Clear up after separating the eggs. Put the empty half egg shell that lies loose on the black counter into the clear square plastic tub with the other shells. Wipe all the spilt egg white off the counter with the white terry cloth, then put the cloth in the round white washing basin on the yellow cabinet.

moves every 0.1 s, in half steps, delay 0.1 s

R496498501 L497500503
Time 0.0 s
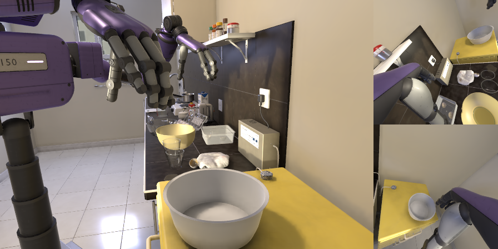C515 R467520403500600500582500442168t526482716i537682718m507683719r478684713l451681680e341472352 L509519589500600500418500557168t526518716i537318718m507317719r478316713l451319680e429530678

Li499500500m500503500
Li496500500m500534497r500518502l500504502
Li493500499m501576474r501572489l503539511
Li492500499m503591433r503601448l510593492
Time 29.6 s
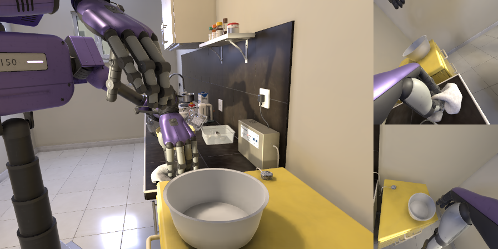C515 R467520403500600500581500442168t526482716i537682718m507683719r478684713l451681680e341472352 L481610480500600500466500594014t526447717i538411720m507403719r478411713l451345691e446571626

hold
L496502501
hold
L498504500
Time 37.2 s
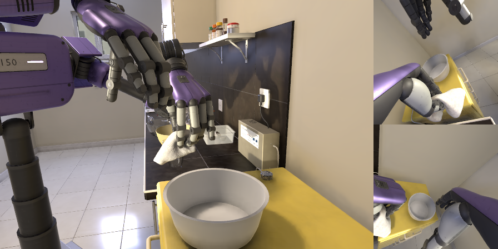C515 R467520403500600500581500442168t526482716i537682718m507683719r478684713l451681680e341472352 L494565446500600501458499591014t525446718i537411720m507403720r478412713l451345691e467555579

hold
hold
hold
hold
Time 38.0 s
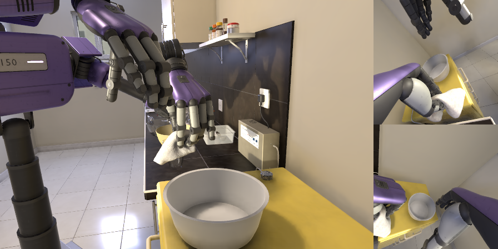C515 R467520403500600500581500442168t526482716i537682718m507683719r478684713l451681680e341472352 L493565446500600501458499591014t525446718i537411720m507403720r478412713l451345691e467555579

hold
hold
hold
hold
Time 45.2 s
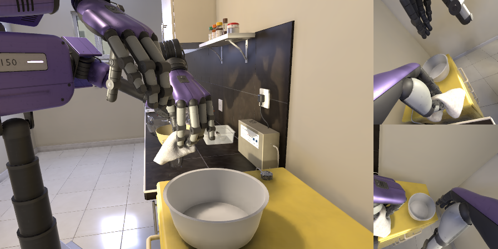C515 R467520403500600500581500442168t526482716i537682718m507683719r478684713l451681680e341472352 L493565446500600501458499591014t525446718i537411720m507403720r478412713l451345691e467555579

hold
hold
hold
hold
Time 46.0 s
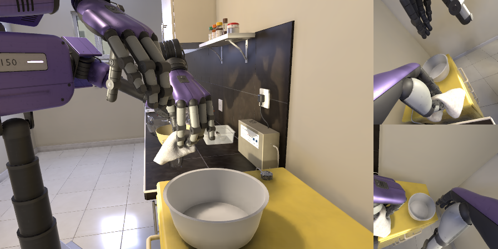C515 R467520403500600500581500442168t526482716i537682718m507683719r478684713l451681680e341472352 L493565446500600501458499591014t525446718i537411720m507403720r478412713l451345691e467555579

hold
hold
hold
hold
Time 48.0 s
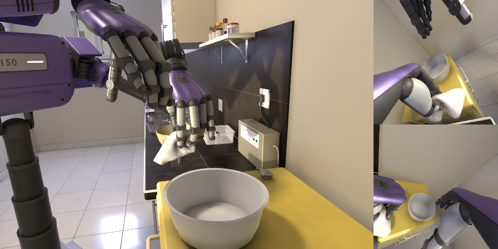C515 R467520403500600500581500442168t526482716i537682718m507683719r478684713l451681680e341472352 L493565446500600501458499591014t525446718i537411720m507403720r478412713l451345691e467555579

hold
hold
hold
hold
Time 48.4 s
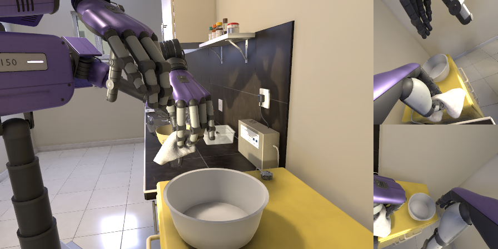C515 R467520403500600500581500442168t526482716i537682718m507683719r478684713l451681680e341472352 L493565446500600501458499591014t525446718i537411720m507403720r478412713l451345691e467555579

hold
hold
hold
hold
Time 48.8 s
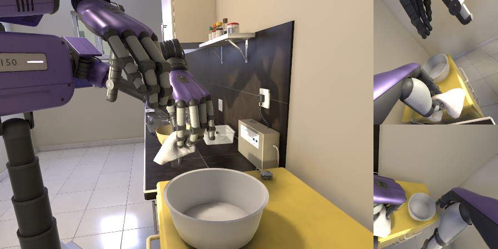C515 R467520403500600500581500442168t526482716i537682718m507683719r478684713l451681680e341472352 L493565446500600501458499591014t525446718i537411720m507403720r478412713l451345691e467555579

hold
hold
hold
hold
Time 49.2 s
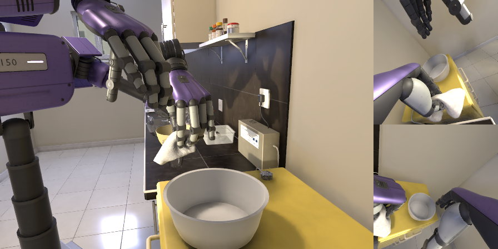C515 R467520403500600500581500442168t526482716i537682718m507683719r478684713l451681680e341472352 L493565446500600501458499591014t525446718i537411720m507403720r478412713l451345691e467555579

hold
hold
hold
hold
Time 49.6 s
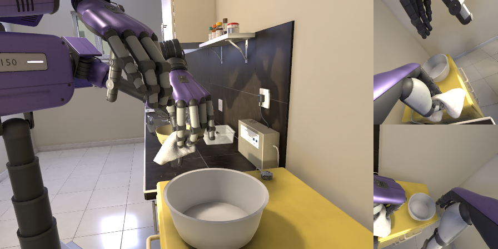C515 R467520403500600500581500442168t526482716i537682718m507683719r478684713l451681680e341472352 L493565446500600501458499591014t525446718i537411720m507403720r478412713l451345691e467555579

hold
hold
hold
hold
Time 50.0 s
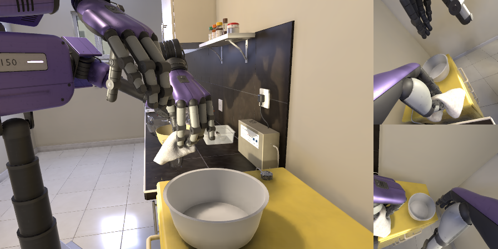C515 R467520403500600500581500442168t526482716i537682718m507683719r478684713l451681680e341472352 L493565446500600501458499591014t525446718i537411720m507403720r478412713l451345691e467555579

hold
hold
hold
hold
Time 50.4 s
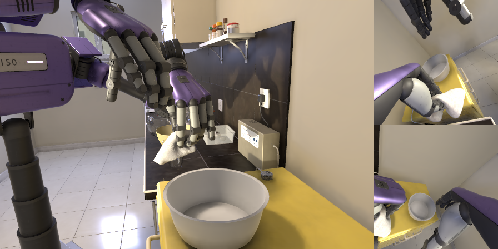C515 R467520403500600500581500442168t526482716i537682718m507683719r478684713l451681680e341472352 L493565446500600501458499591014t525446718i537411720m507403720r478412713l451345691e467555579

hold
hold
hold
hold
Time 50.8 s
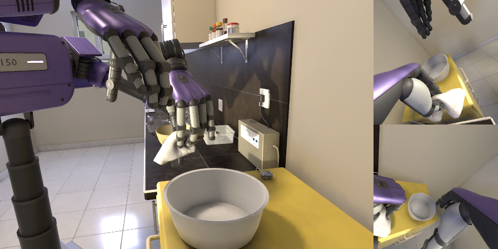C515 R467520403500600500581500442168t526482716i537682718m507683719r478684713l451681680e341472352 L493565446500600501458499591014t525446718i537411720m507403720r478412713l451345691e467555579

hold
hold
hold
hold
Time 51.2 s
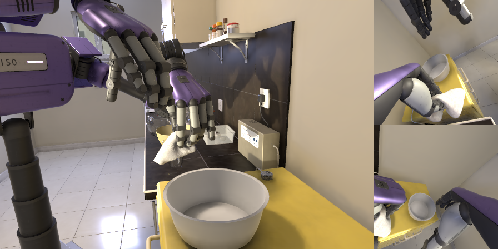C515 R467520403500600500581500442168t526482716i537682718m507683719r478684713l451681680e341472352 L493565446500600501458499591014t525446718i537411720m507403720r478412713l451345691e467555579

hold
hold
hold
hold
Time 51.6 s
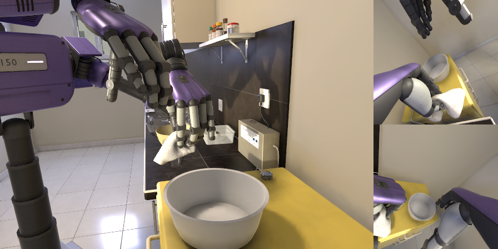C515 R467520403500600500581500442168t526482716i537682718m507683719r478684713l451681680e341472352 L493565446500600501458499591014t525446718i537411720m507403720r478412713l451345691e467555579

hold
hold
hold
hold
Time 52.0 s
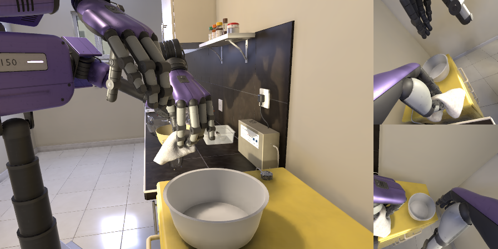C515 R467520403500600500581500442168t526482716i537682718m507683719r478684713l451681680e341472352 L493565446500600501458499591014t525446718i537411720m507403720r478412713l451345691e467555579

hold
hold
hold
hold
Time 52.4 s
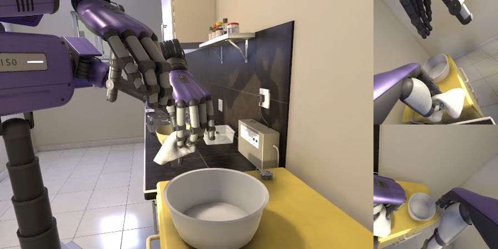C515 R467520403500600500581500442168t526482716i537682718m507683719r478684713l451681680e341472352 L493565446500600501458499591014t525446718i537411720m507403720r478412713l451345691e467555579

hold
hold
hold
hold
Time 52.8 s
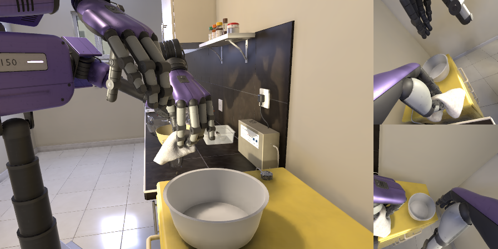C515 R467520403500600500581500442168t526482716i537682718m507683719r478684713l451681680e341472352 L493565446500600501458499591014t525446718i537411720m507403720r478412713l451345691e467555579

hold
hold
hold
L497508519
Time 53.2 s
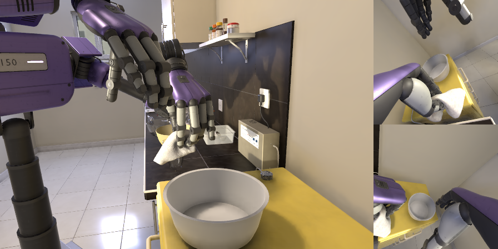C515 R467520403500600500581500442168t526482716i537682718m507683719r478684713l451681680e341472352 L493565446500600501458499591014t525446718i537411720m507403720r478412713l451345691e467555579

L496522540
L494538565
L494550582498500500500
L494556590498500500500
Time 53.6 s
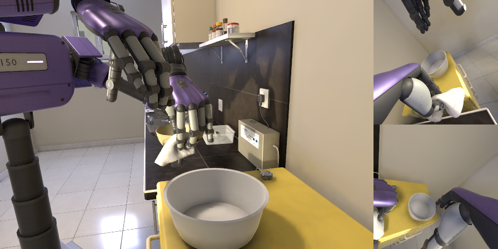C515 R467520403500600500582500442168t526482716i537682718m507683719r478684713l451681680e341472352 L493571456501600500458500591014t525446718i537411720m507402720r478412713l451345691e465558588

L494558590
L495564580
L495572563
L497578536
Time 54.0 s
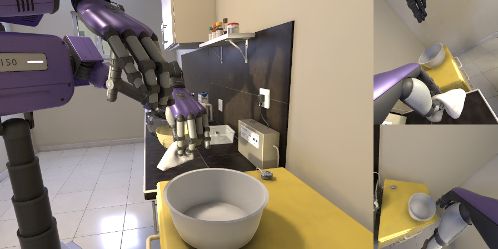C515 R467520403500600500582500442168t526482716i537682718m507683719r478684713l451681680e341472352 L492585474501600498459503591014t525446718i537411720m507402720r478412713l451345691e458564612

L500576515502498501500
L499562504
L499544502
L496530501
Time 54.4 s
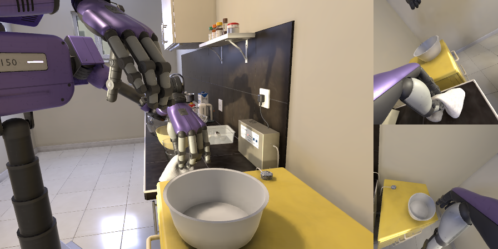C515 R467521403500600500581500442168t526482716i537682718m507683719r478684713l451681680e341472352 L492600477500600498458501591014t525446718i537411720m507402720r478412713l451345691e451568621

L496524501
L499522502
L499522502
L498520500
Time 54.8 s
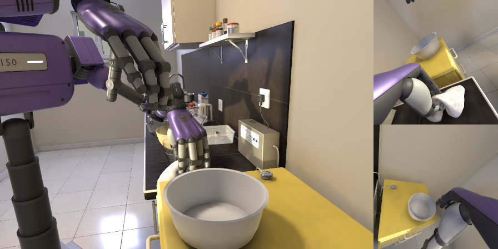C515 R467520403500600500581500442168t526482716i537682718m507683719r478684713l451681680e341472352 L492606477500600499458501591014t525446718i537411720m507402720r478412713l451345691e449570622

L498520500
L499512502
hold
hold
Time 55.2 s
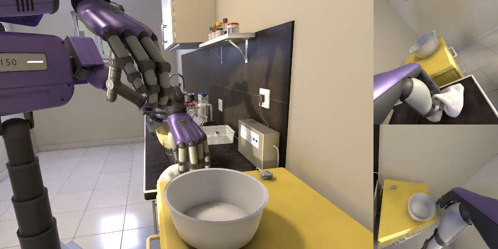C515 R467520403500600500581500442168t526482716i537682718m507683719r478684713l451681680e341472352 L492609477501600499458501591014t525446718i537411720m507402720r478412713l451345691e448571622

L499502502500500500500
hold
hold
L499504502502500500500
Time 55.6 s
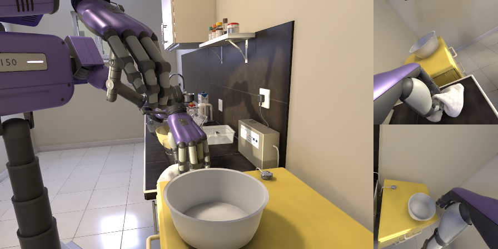C515 R467520403500600500581500442168t526482716i537682718m507683719r478684713l451681680e341472352 L492609477500600499458501591014t525446718i537411720m507402720r478412713l451345691e448571622

L499504502502500501500
L498504500
L496504501
L492504502
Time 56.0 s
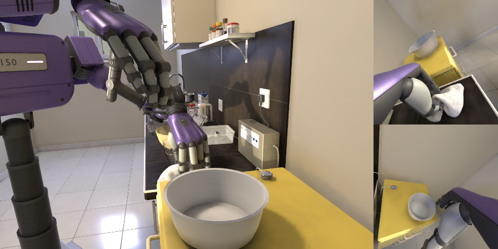C515 R467520403500600500581500442168t526482716i537682718m507683719r478684713l451681680e341472352 L492610477500600500458500591014t525446718i536411720m507403720r478412713l451345691e449571621

L490504500
L487504499
L487504497
L495504497
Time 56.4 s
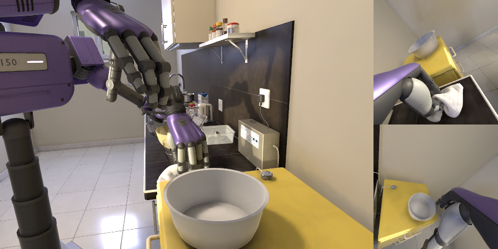C515 R467520403500600500581500442168t526482716i537682718m507683719r478684713l451681680e341472352 L491609477500600500458500591014t525446718i536411720m507403720r478412713l451345691e449572621

L505504497
L516502500
L526502504
L529502509
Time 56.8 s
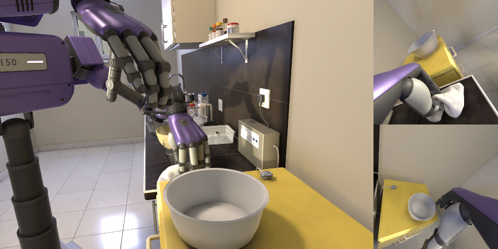C515 R467520403500600500581500442168t526482716i537682718m507683719r478684713l451681680e341472352 L493610476500600500459499591014t525446718i536411720m507403719r478412713l451345691e449571620

L524502515
L506502517
L489504515
L467502508
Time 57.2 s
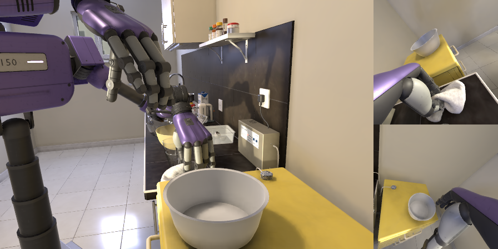C515 R467520403500600500581500442168t526482716i537682718m507683719r478684713l451681680e341472352 L496610479499600500459500591014t525446718i536411720m507403720r478412713l451345691e450570622

L451502500
L448504490
L455502485
L473502484
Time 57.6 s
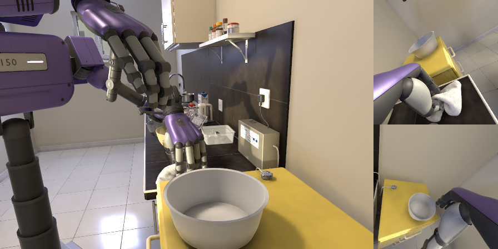C515 R467520403500600500581500442168t526482716i537682718m507683719r478684713l451681680e341472352 L488609478501600499458501591014t525446718i536411720m507403720r478412713l451345691e448572623

L494504485
L516502490
L534502498
L547502507
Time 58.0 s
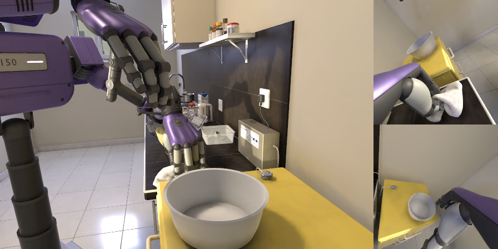C515 R467520403500600500581500442168t526482716i537682718m507683719r478684713l451681680e341472352 L488610475500600501459499591014t525446718i536411720m507403719r478412713l451345691e448573620

L550502512
L539502517
L523502519
L501502518
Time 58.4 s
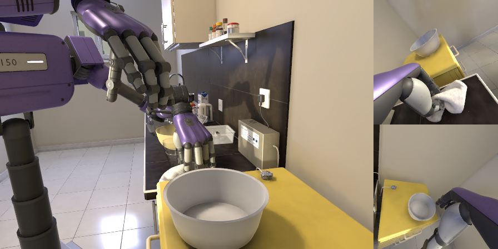C515 R467520403500600500581500442168t526482716i537682718m507683719r478684713l451681680e341472352 L498610477499600500459499591014t525446718i536411720m507403719r478412713l451345691e450570620

L479502514
L460504506
L452502498
L458504490
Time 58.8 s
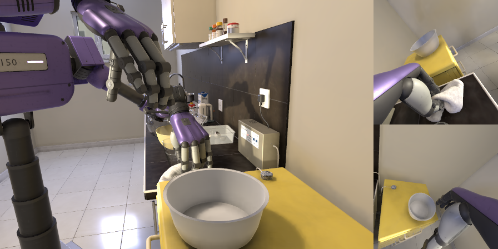C515 R467520403500600500582500442168t526482716i537682718m507683719r478684713l451681680e341472352 L493610479500600499458501591014t525446718i536411720m507403720r478412713l451345691e449570623

L470500489
L484484494
L491462498
L496432501
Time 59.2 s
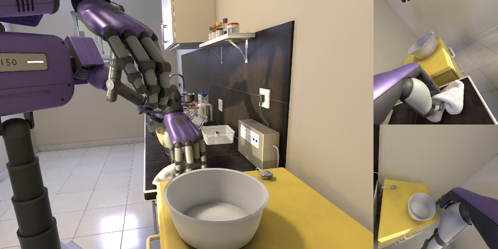C515 R467521403500600500581500442168t526482716i537682718m507683719r478684713l451681680e341472352 L488607477501600500458500591014t525446718i536411720m507402720r478412713l451345691e448572622

L498412500
L500400494
L502400485
L506406466
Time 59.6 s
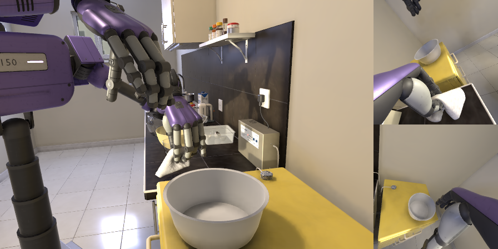C515 R467520403500600500581500442168t526482716i537682718m507683719r478684713l451681680e341472352 L488589476500600499458501591014t525446718i536411720m507402720r478412713l451345691e454566618

L509416446
L511432427
L512444415
L512456415
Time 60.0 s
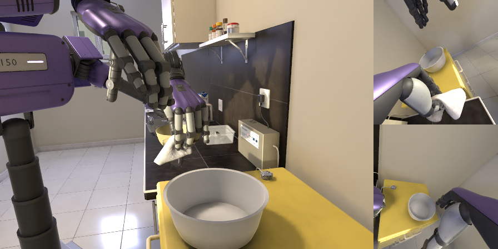C515 R467520403500600500581500442168t526482716i537682718m507683719r478684713l451681680e341472352 L491573463499600501458499591014t525446718i536411720m507403720r478412713l451345691e463560601

L512460423497500497500
L508468440
L503478462
L500488484
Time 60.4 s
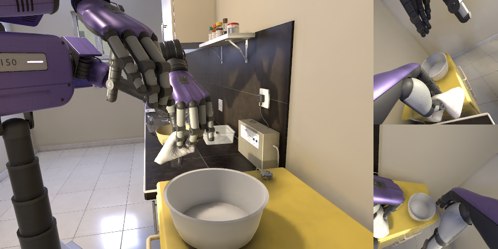C515 R467520403500600500581500442168t526482716i537682718m507683719r478684713l451681680e341472352 L493565447498600502459497591014t525447718i536411720m507403720r478412713l451345691e467554581

hold
hold
hold
hold
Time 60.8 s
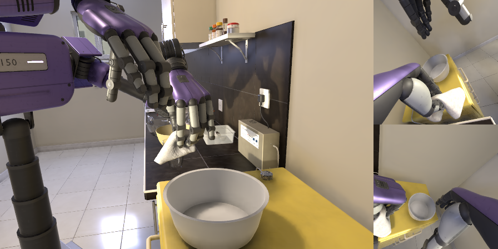C515 R467520403500600500582500442168t526482716i537682718m507683719r478684713l451681680e341472352 L493565446500600500459500591014t525446718i536411720m507403720r478412713l451345691e467554579

hold
L498496500
L498496499
hold
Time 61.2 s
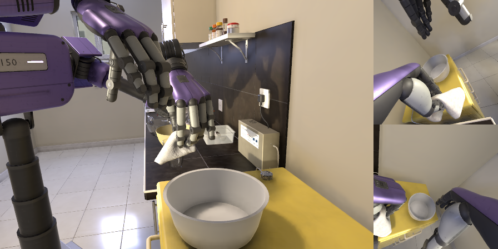C515 R467520403500600500581500442168t526482716i537682718m507683719r478684713l451681680e341472352 L493565446500600500459500591014t525446718i536411720m507403720r478412713l451345691e467555579

hold
hold
hold
hold
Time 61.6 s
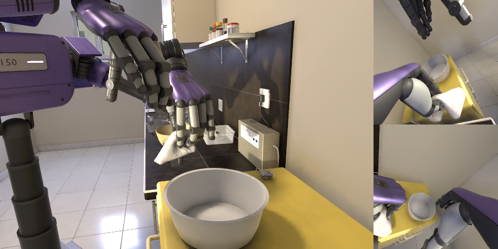C515 R467520403500600500581500442168t526482716i537682718m507683719r478684713l451681680e341472352 L493565446500600500459500591014t525446718i536411720m507403720r478412713l451345691e467554579

hold
hold
hold
hold
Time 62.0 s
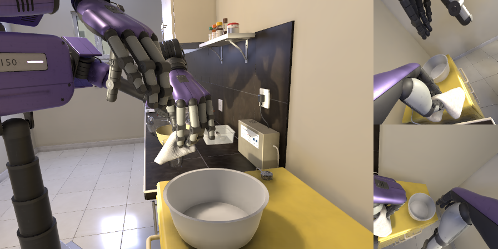C515 R467520403500600500581500442168t526482716i537682718m507683719r478684713l451681680e341472352 L493565446500600500459500591014t525446718i536411720m507403720r478412713l451345691e467555579

hold
hold
hold
hold
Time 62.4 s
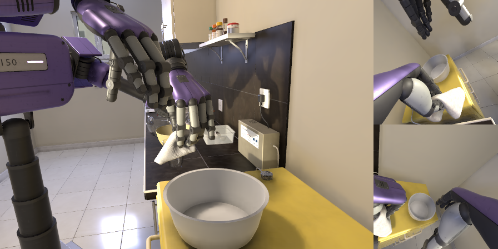C515 R467520403500600500581500442168t526482716i537682718m507683719r478684713l451681680e341472352 L493565446500600500459500591014t525446718i536411720m507403720r478412713l451345691e467555579

hold
R479498489 L500478494
R459498475 L504456483
R437496456 L508436459
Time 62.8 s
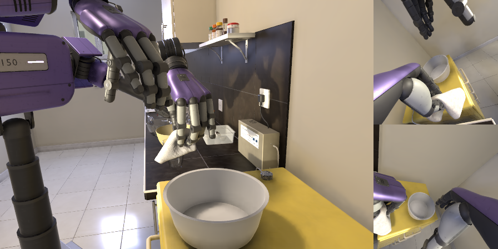C515 R465521402500600500582500442168t526481716i537682718m507683719r478684713l451681680e340472351 L494562445500600500459500591014t525446718i536411720m507403720r478412713l451345691e468554578

R419496442 L512430439502502500500
R412498436 L521442418
R412500436 L526462407
R415500439 L527484401497500497500
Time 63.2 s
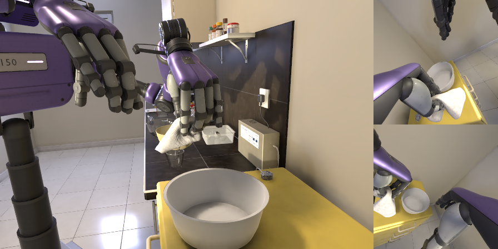C515 R448520389503600499582497442168t526481716i537682718m507683719r478684713l451681680e325473338 L498549430498600502460497592014t525447718i536411720m507403720r478412713l451345691e471543562

R418500444 L528494400
R436498458 L528500400492500494500
R457498469 L528500400
R478498487 L528504400
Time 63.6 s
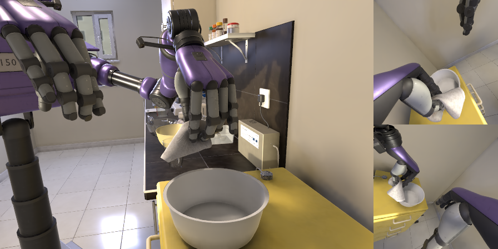C515 R433520378503600500581498442168t526481716i537682718m507683719r478684713l451681680e307476327 L505548407497600503462496592014t525447718i536411720m507403720r478412713l451345691e469533541

L528514406492498492500
R499500502 L522536422
L515560445492498492500
L507576471
